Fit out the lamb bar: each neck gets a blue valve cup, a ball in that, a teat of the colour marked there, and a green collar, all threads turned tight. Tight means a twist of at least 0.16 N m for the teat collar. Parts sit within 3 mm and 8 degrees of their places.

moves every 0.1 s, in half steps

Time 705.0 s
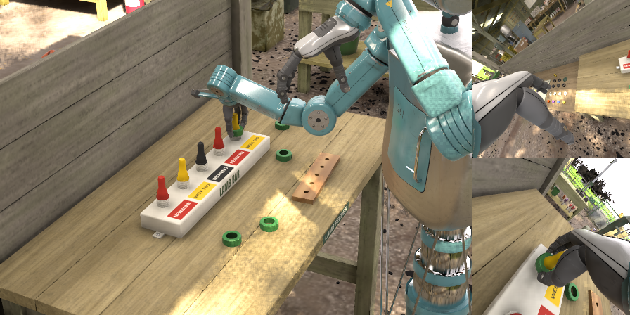C529 R494752749500600500543501590040t515519624i524574625m506574625e551722707 L533639562500600500597500525096t515512623i521394624m504394625e591641528

R499500497501566498500
hold
hold
hold
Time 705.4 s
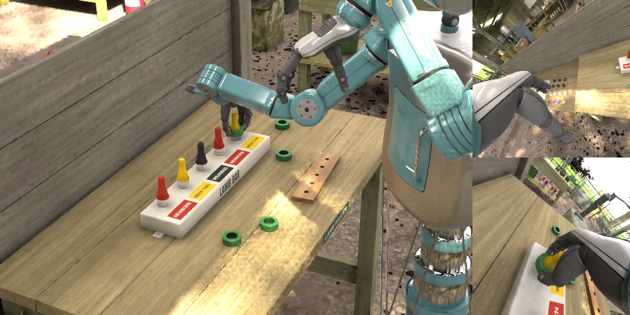C529 R494752749500600500567500574040t515519624i524574625m506574625e544715705 L533639562500600500597500525096t515512623i521394624m504394625e591641528

R500500500500494500500t500510499i500495500m500494499
R500500500500488500500t500503500i500498500m500498500
R500500500500480500500t500499500i500501500m500501500
R500500500499468502500t500499500m500501500
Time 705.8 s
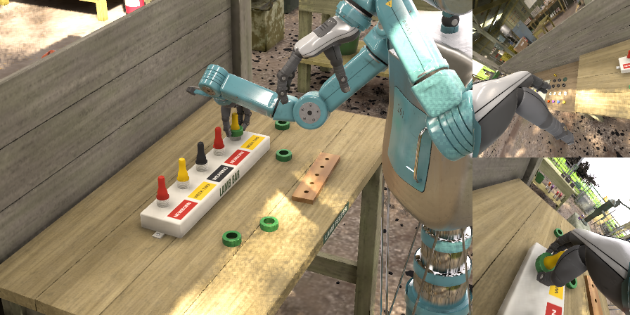C529 R494752749500600500559500581043t516517624i524575625m506575626e546717705 L533639562500600500597500525096t515512623i521394624m504394625e591641528

R500500500499436502500t499498500i500502500m500502500
R500500500500406500500t499498500i500502500m500502500
R500500500500392500500t499496500i500504500m500505500
R500500500500388500500i500504500
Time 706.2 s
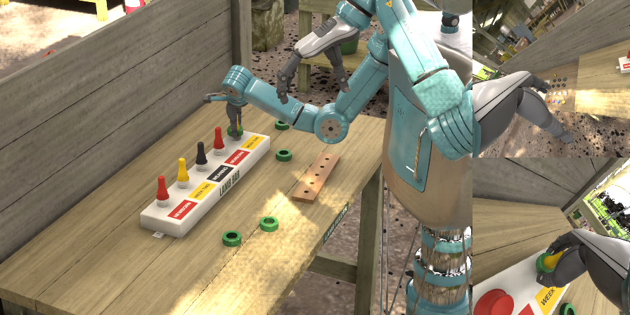C529 R494752749500600500504500600047t515515624i524577625m506578626e560728706 L533639562500600500597500525096t515512623i521394624m504394625e591641528

R499500502502388501500t500498500m500503499e587542567
R500500500500388500500e584526594
R500500500500388500500
R500500500498388499500
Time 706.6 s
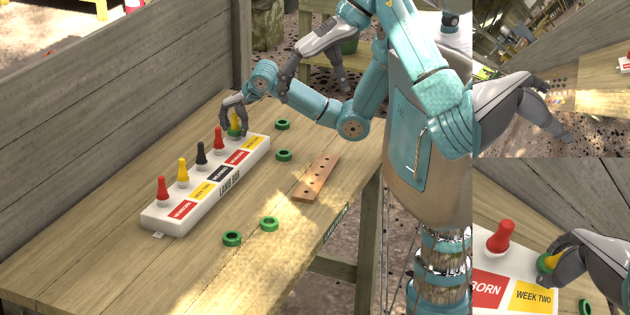C529 R494752748500600501422500562052t515513624i524580625m506581625e577734723 L533639562500600500597500525096t515512623i521394624m504394625e591641528

R501500503498388499500
R501500503498388499500
R498500504497388501500
R498500504497388501500
